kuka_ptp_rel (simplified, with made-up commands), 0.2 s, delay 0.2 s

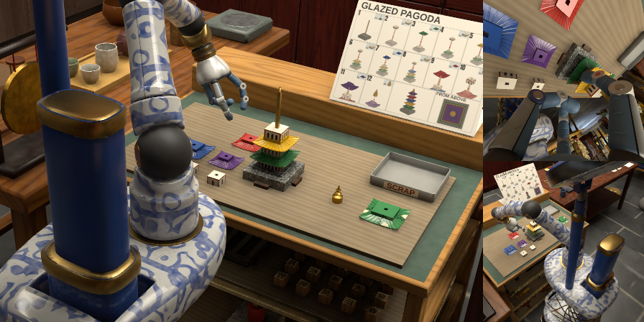R joints -51 39 -33 91 -8 66 115, 507 112 959, 0 -49 -87, 1 -87 49, 47, tips 0 16 116, 35 19 147, -34 20 147. Torso joints 523. Base. Camera -944 -722 1777, 76 42 -50, 50 -87 4

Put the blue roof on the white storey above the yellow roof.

PTP_REL {A1 -0.69, A2 4.51, A3 1.87, A4 -4.59, A5 2.38, A6 1.15, A7 2.61}
